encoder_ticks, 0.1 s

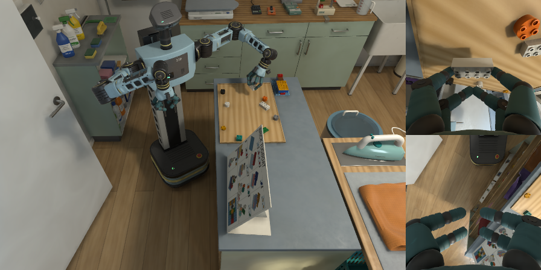R joints 110 47 -78 105 111 -111 -27, 414 -178 1146, 0 0 -100, 0 100 0, 19, tips 19 -18 109, 19 17 109, -19 17 109, -19 -17 109. L joints 85 110 -91 105 -60 89 -12, 294 447 952, -5 -50 -86, 100 -9 0, 57, tips 19 35 130, 19 -38 131, -19 -6 124, -19 5 124. Torso joints 684. Base. Camera 1356 -494 2037, -59 32 -75, 50 86 -3
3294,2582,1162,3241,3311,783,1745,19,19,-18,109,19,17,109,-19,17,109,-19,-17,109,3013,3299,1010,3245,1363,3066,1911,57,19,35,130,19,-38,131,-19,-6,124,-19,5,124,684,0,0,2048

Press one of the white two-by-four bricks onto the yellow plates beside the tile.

3294,2582,1161,3240,3311,782,1745,19,19,-18,109,19,17,109,-19,17,109,-19,-18,109,3019,3303,1033,3055,1389,3029,2039,42,19,5,122,19,8,114,-19,5,118,-19,-6,118,683,0,0,2048
